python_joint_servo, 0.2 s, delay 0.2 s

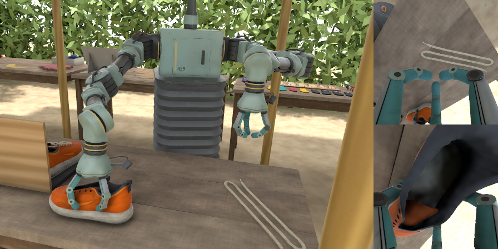R joints 68 26 -63 39 87 -92 59, 676 -345 38, 14 -6 -99, 92 -36 15, 84, tips 0 -68 145, 30 22 139, -37 26 146. L joints 86 27 -83 86 125 -117 -28, 555 133 193, 0 0 -100, 58 82 0, 16, tips 0 16 133, 14 -8 133, -15 -8 133. Torso joints 391. Base. Camera 1445 -199 535, -94 13 -32, 13 99 5
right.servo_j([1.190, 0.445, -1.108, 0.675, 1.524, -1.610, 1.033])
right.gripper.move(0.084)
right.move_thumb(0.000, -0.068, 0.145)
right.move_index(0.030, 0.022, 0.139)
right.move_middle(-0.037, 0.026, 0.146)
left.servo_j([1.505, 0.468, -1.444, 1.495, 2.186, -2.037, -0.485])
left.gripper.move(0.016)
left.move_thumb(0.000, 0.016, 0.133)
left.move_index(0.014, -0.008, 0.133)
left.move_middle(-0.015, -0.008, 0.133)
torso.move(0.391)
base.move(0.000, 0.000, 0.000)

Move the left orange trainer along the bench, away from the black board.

right.servo_j([1.195, 0.484, -1.105, 0.781, 1.549, -1.669, 1.104])
right.gripper.move(0.068)
right.move_thumb(0.000, -0.043, 0.146)
right.move_index(0.016, 0.006, 0.132)
right.move_middle(-0.019, 0.009, 0.141)
left.servo_j([1.505, 0.468, -1.444, 1.497, 2.186, -2.037, -0.484])
left.move_index(0.014, -0.008, 0.132)
left.move_middle(-0.014, -0.008, 0.133)
